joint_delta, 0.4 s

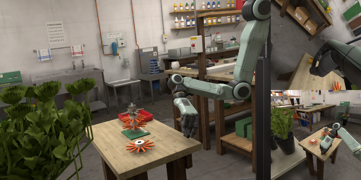R joints 27 9 101 42 -108 -96, 513 -72 52, 19 0 -98, 16 99 3, 28, tips 19 23 149, 20 88 150, 8 52 80, -14 49 71. Torso joints 674. Camera 1179 721 508, -45 -87 -21, -87 48 -12

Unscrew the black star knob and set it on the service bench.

R586455546553576341485t501520497i502482497m500501497r500501496
